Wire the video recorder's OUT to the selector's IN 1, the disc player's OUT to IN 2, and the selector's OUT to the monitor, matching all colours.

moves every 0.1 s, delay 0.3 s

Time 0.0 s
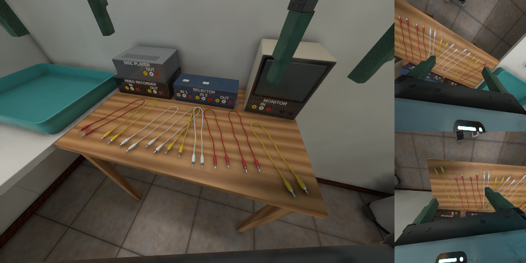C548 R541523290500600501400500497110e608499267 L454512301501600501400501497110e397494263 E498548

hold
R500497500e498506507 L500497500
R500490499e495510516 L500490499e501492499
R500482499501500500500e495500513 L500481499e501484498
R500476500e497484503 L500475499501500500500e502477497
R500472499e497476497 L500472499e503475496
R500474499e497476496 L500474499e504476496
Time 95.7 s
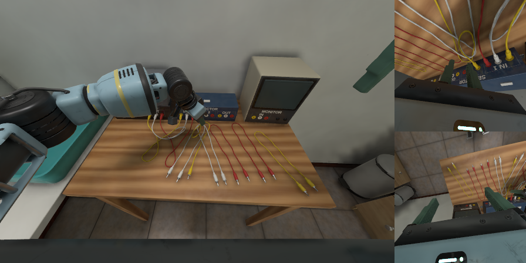C549 R584530295500600500400500501110e632512246 L503597343534591522446500584029e417547294 E500549

L495501470500547500500e504503501
L494501470500547500500e508503502
L493503470500547500500e510504502
L493502470500547500500e513503503
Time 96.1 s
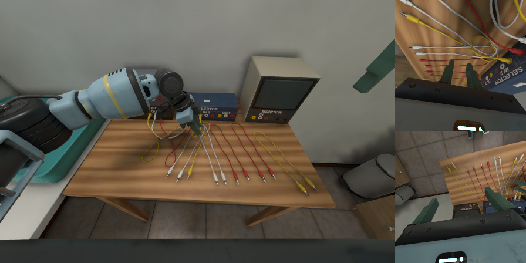C549 R584530295500600500400500501110e632512246 L502597330540591495512500599029e414551293 E500549

L493505470500547500500e514503503
L492505471500546500500e515502503
L491506472500546500500e516501503
L491509473500545500500e514502502
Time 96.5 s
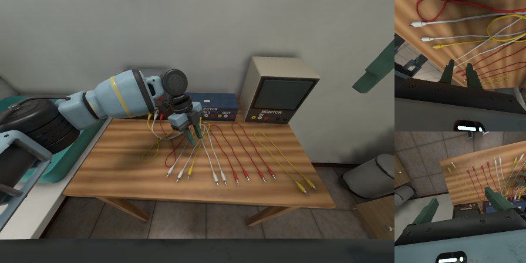C549 R584530295500600500400500501110e632512246 L499597317528591470573500568029e418552293 E500549

L492512477500539500500e511505501
L494514481500532500500e510505501
L496515487500522500500
L498515493500513500500
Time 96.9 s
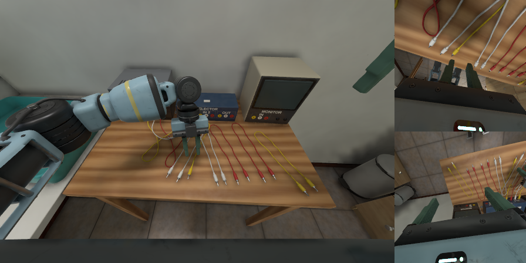C549 R583530295500600500400500501110e631512246 L495600305503591459600500507029e424553294 E500549

L499510497
L499504499500501500500
hold
hold
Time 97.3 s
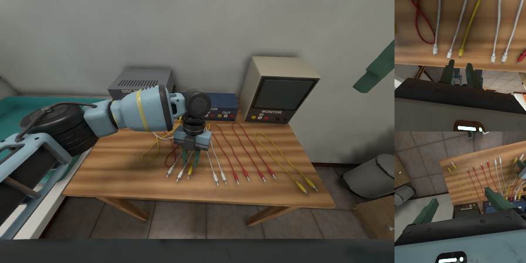C549 R584530295500600500400500501110e631512246 L493607299488591461596500471029e427556294 E500549

L500504500500499500496
L500510500500497500500
L500516500500497500500
L500519500500498500500
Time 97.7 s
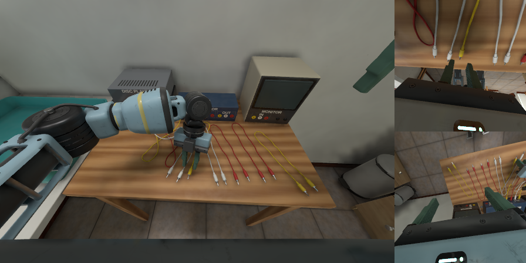C549 R584530295500600500400500501110e632512246 L493607299488591461596500470029e427556294 E500549

L501519500500499500500
L501516500
L500512500
L499508500
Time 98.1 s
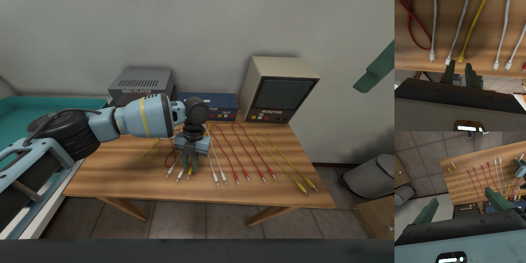C549 R584530295500600500400500501110e632511246 L493614299489591460597500474025e427559294 E500549

L500504500
hold
hold
L500502500500500500475
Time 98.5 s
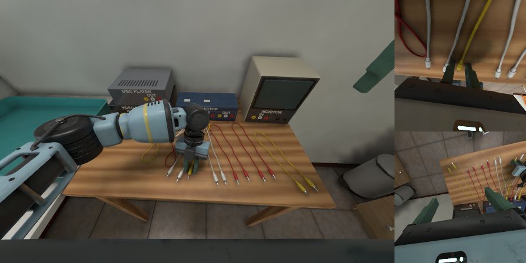C549 R584530295500600501400500501110e632512246 L493619299489591461597500474025e427562293 E500549

hold
hold
hold
L500500499500499499500
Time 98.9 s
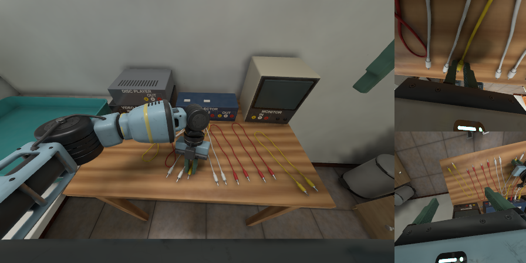C549 R584530295500600500400500501110e632512246 L493619299489591461597500474012e427562293 E500549

L499491500500498499500
L497479502500494500500e493487502
L492464508500484500500e484479502
L486455513500472500500
L479455519500461500500
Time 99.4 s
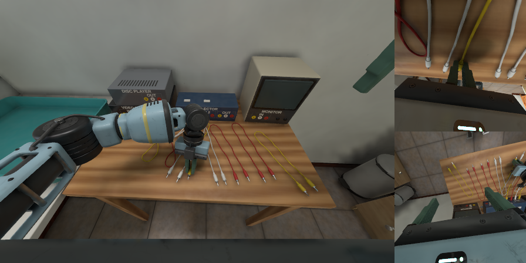C549 R584530295500600500400500501110e631512246 L493618299490591460597500476011e426562293 E500549

L476460521499455500500
L475466522499453500500e456484486
L475471523499453500500e458483484
L474476523500453500500e459485481
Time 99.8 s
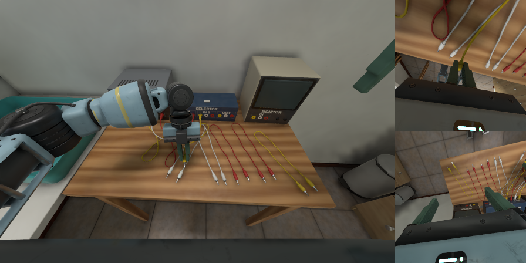C549 R584530295500600500400500501110e631512246 L487601304506592460599500514011e414554292 E500549

L473479523500453500500
L472481524500453500500
L472484524499452500500
L472486524499452500500e474489480
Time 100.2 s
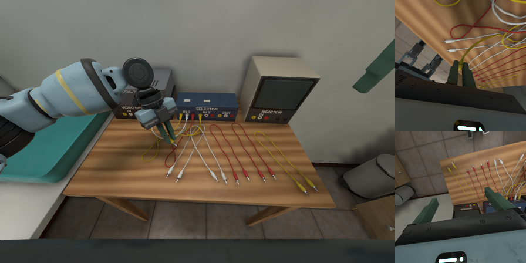C549 R584530295500600500400500501110e631512246 L475587315533591476560500580011e392546283 E500549

L470488524500453501500e478487481
L469490524500453501500e482488483
L469492524500452500500
L468496524500452500500
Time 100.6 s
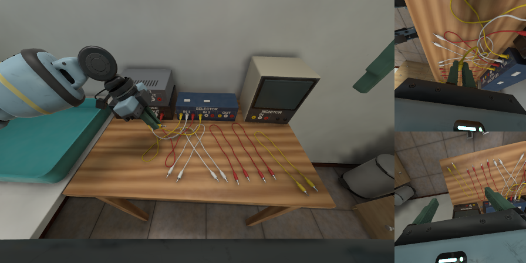C549 R584530295500600500400500501110e632511246 L463580325541591503493500600011e380542275 E500549

L467496525500453500500
L467499526500453500500e498494498
L467503526500454500500e503494503
L471507527500460500500e506497506
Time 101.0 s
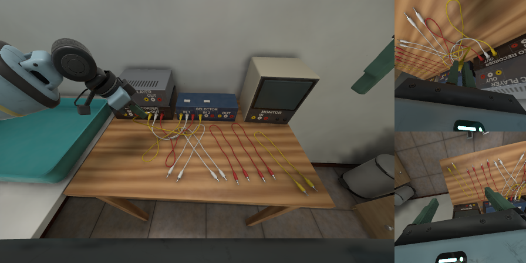C549 R584531295500600500400500501110e632512246 L451578335531591526436500577011e376540271 E500549

L477509527500467500500
L485513522500479500500
L493511517500490501500
L497506509500496501500
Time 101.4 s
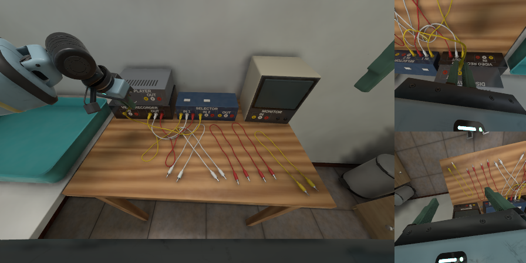C549 R583530295500600501400500501110e631511246 L436578348507591540401500517011e378537272 E500549

L499502503500499500500
L500500500
hold
hold
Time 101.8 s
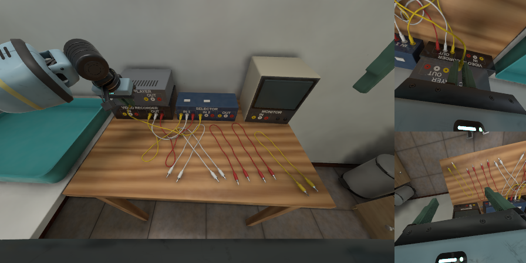C549 R584530295500600500400500501110e631512246 L433582354500591541400500501011e381539275 E500549

hold
L505502501
L510503502
L516507505
L519509508
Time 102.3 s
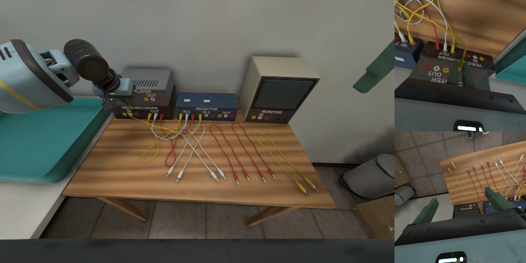C549 R584530295500600500400500501110e631512246 L434582354501591541400500502011e381539275 E500549

L516511512500501500500
L510510514
L505507512
L502503509
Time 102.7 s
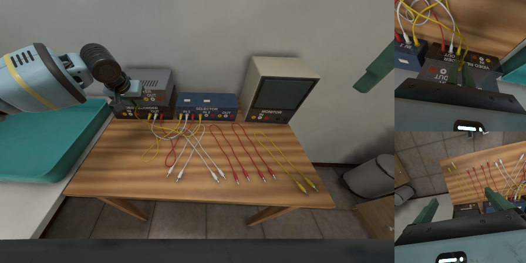C549 R583530295500600500400500501110e631512246 L441586357501591541400500502011e386540280 E500549

L500501505
hold
hold
L500499503
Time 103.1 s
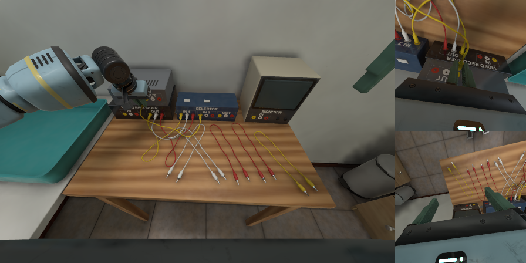C549 R584530295500600500400500501110e631512246 L442588361501591541400500503011e389542282 E500549

L501499506
L501499506e504496503
L500500505
L500499504
L500499504
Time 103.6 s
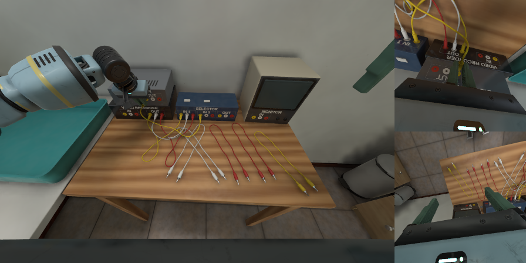C549 R584530295500600500400500501110e631512246 L443588363501591541400500503011e391541283 E500549

L500500505
L500500506
L500500505
hold
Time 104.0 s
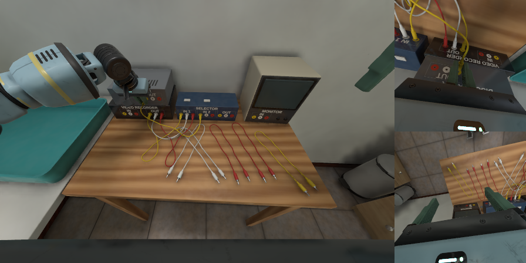C549 R584530295500600501400500501110e631511246 L443587364501592540400500503011e392540283 E500549

hold
L500500506502500500500
L500500509503500500500
L500501512505500500500
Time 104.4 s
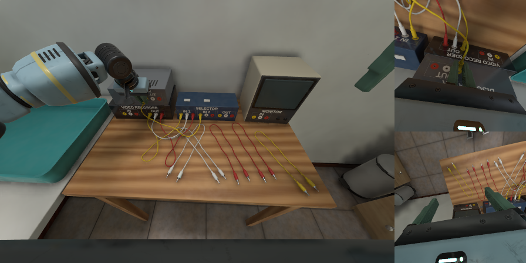C549 R583530295500600501400500501110e631511246 L443587365501592540400500503011e393540284 E500549

L500501513507500500500
L500501511507500500500
L500501512
L500500512501500499500
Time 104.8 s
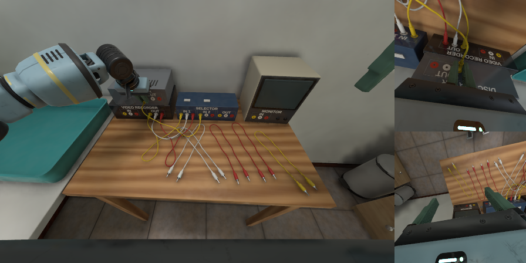C549 R583530295500600501400500501110e631511247 L443587367501590543400500502011e393541285 E500549

L500500511497500499500
hold
hold
L499500510503500500500
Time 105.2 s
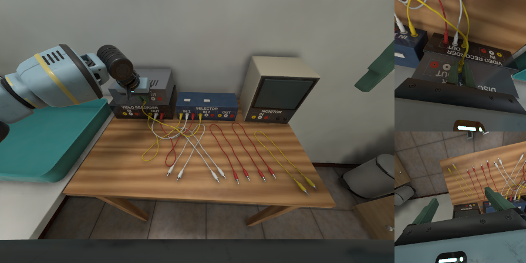C549 R584530295500600501400500501110e631511247 L443587368501591541400500503011e394541285 E500549

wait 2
L499500507502500500500
L499500503501500500500
L499500500
L499500498
hold
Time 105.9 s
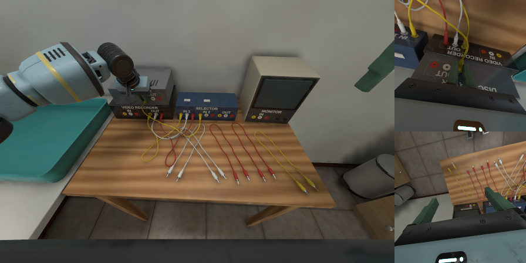C549 R584530295500600501400500501110e631511246 L443587368501592540400500502011e394541285 E500549

hold
L500499498500500500511
hold
hold
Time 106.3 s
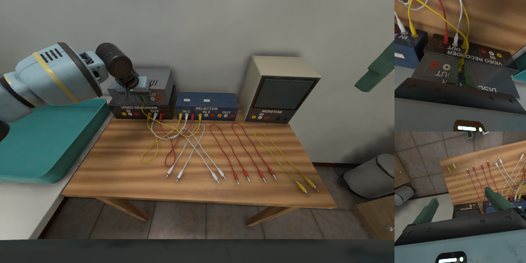C549 R583530295500600500400500501110e631511246 L443587367501591541400500503011e393541284 E500549

hold
L500499500
L502492495500502500500
L507483488500506500507
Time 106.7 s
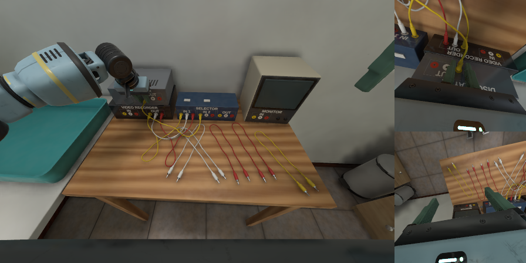C549 R583530295500600500400500501110e631511246 L443587367501591541400500503022e393541284 E500549

L520479477500518500500e492487494
L535480468500530500500e492490494
L546486463500539500500e496496497
L551497460499544500500
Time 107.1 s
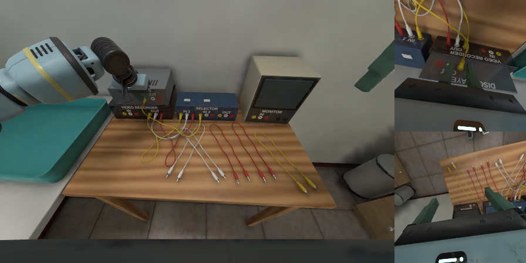C549 R584530295500600500400500501110e632511246 L447582361506591540401500515029e391539283 E500549

L554501460500547500500
L554506460500548500500
L553509460500547500500
L552512460499547500500e524510514
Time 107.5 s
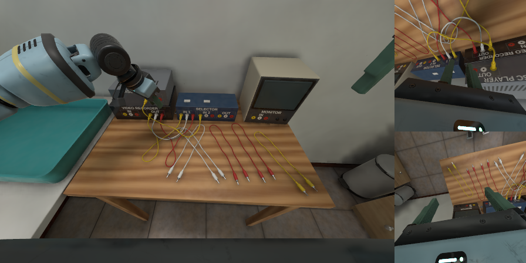C549 R584531295500600500400500501110e632512246 L468579345528591529429500570029e391540283 E500549

L552516460499547500500e530510516
L551518460500547499500e535514516
L549520460500547499500e541516516
L548522460500547500500e548514515
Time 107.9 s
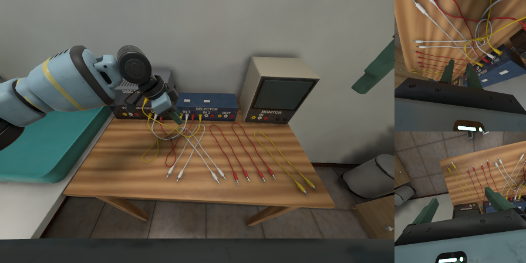C549 R584530295500600500400500501110e632512246 L490584327540592503491500600029e401544288 E500549

L546526460500546500500
L542527463501543499500
L534529469500535500500
L526528477500527500500
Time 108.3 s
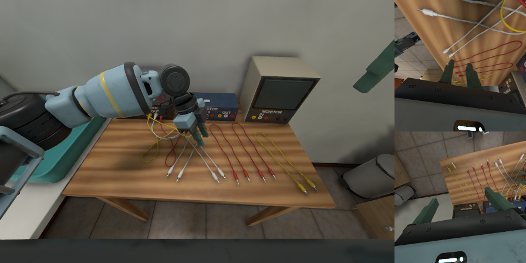C549 R583530295500600500400500501110e632512246 L508592312535591479550500586029e415548293 E500549

L516524486501517499500
L508519492501509500500
L503510497500503500500
hold
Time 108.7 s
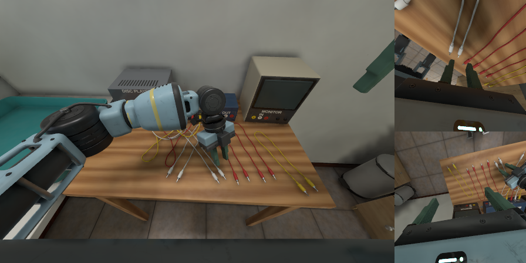C549 R583530295500600500400500501110e631511246 L522604300521591465585500553029e435556295 E500549

hold
hold
L500504499500500500496e499498500
L500509498500499500500
L499515497
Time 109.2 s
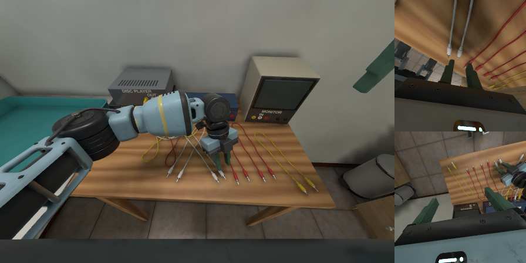C549 R583530295500600500400500501110e631512246 L523607299520591464587500549029e438559294 E500549

L499519497500499500500
L500519498
L500517500
L500513500
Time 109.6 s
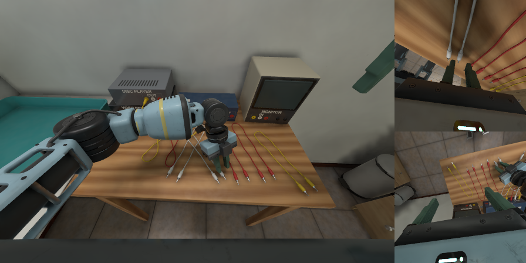C549 R584531295500600500400500501110e632512246 L523612298520591465587500550025e438560294 E500549

L500508500
L500504500
hold
hold
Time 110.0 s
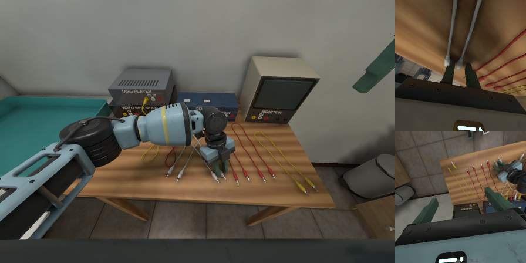C549 R584530295500600500400500501110e631512246 L523619297520591464587500550025e438564293 E500549

L500502500501500500475
hold
hold
hold
L501500501
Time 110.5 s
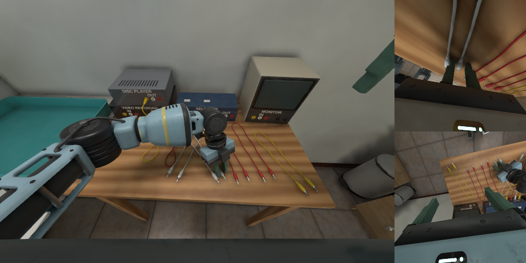C549 R584530295500600501400500501110e632512246 L522619297520592465587500550011e438564293 E500549

L501491501500498500500
L500480504500494500500
L499469514500483500500e488482504
L498465523500471500500e482480504
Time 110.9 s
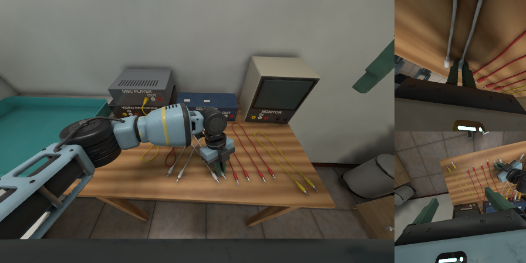C549 R584531295500600500400500501110e631512246 L523619298520592465586500550011e438564293 E500549

L497470530499462499500e478483502
L496480534499457499500e479486501
L495488535500454500500
L494493534500454500500
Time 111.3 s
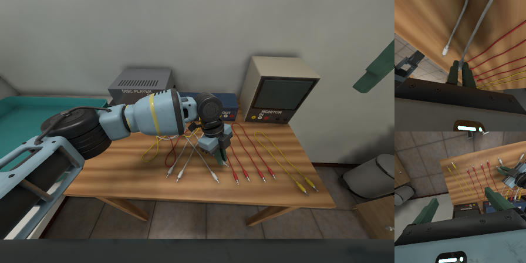C549 R584530295500600500400500501110e631512246 L522606304530592474567500575011e433558295 E500549

L494496534500454500500
L493498534499454500500
L492500534499453500500e500490501
L491502534500453500500e506489502
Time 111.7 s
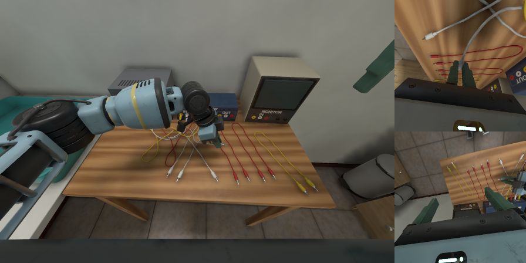C549 R584530295500600500400500501110e631512246 L520601319541591498505500600011e425553295 E500549

L491504534500454500500
L490506533500454500500
L490508534500454500500
L490510535500456500500e529501502
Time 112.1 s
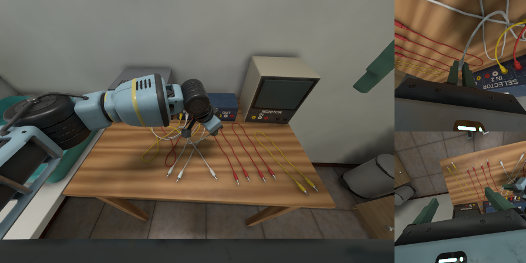C549 R583530295500600501400500501110e632512246 L516602336531591527434500575011e427549295 E500549

L491514535500463500500e531503501
L493515533500471500500e531506499
L496514525500482500500
L499511517500492500500
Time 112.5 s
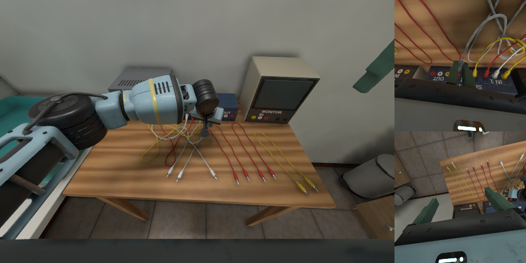C549 R583530295500600500400500501110e631511246 L512606351509591540402500522011e438550296 E500549

L500507509500497500500
hold
hold
hold
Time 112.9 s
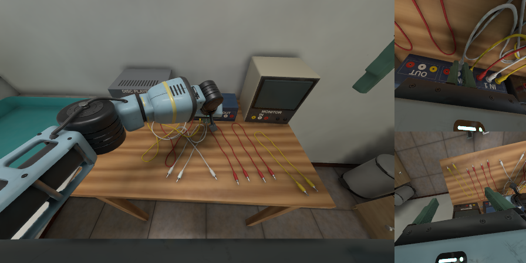C549 R584531295500600500400500501110e631512246 L511610359502591540400500505011e445553295 E500549

hold
L500501503
L500501506
L500500506
L500500505
L501500505
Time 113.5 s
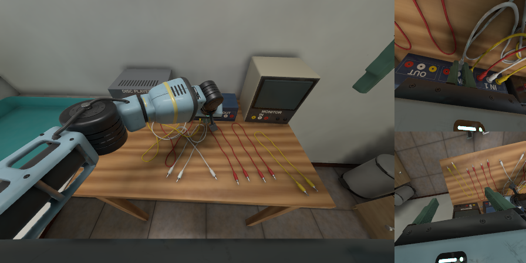C549 R584530295500600500400500501110e632512246 L511611360502591540400500504011e447553295 E500549

L500500505
L500500505
L500500506
L500500505501500501500
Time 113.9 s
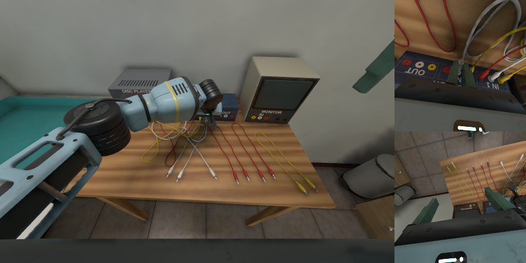C549 R584530295500600500400500501110e632512246 L511611362502591540400500504011e449553294 E500549

hold
L500500502501500500500
hold
L500500502
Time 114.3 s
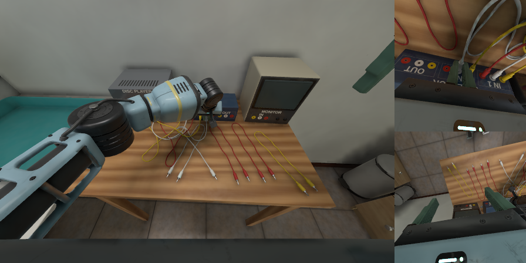C549 R584530295500600501400500501110e632512246 L512611364501591540400500504011e450553294 E500549

L500500505502500500500
L500501509503500500500
L500501511505501500500
L500501513507501499500
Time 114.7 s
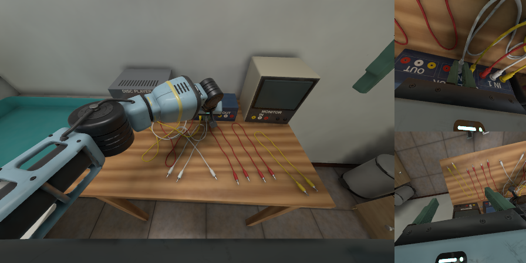C549 R584530295500600501400500501110e632512246 L512611364501591541400500504011e450554294 E500549

L500501514506500499500
L500501513
L500501511501500500500
L500500511498500500500
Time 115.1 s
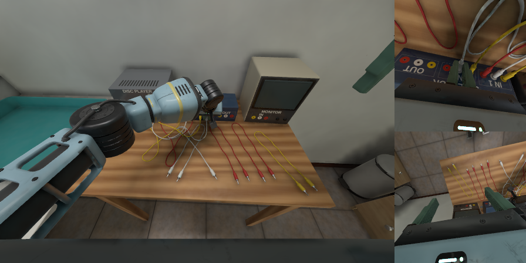C549 R584530295500600501400500501110e632512247 L512611366502590545400500504011e450554295 E500549

hold
L500501510501501499500
hold
hold
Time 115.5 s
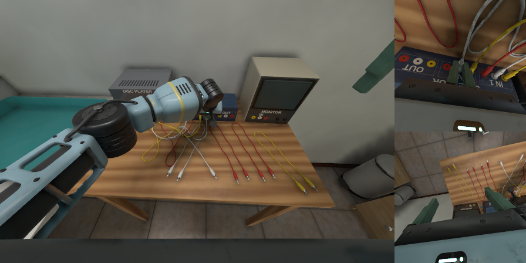C549 R584530295500600501400500501110e632512247 L512611366501591541400499504011e453554294 E500549

L500501507502500500500
L500501504501500500500
L500501501
L500501499
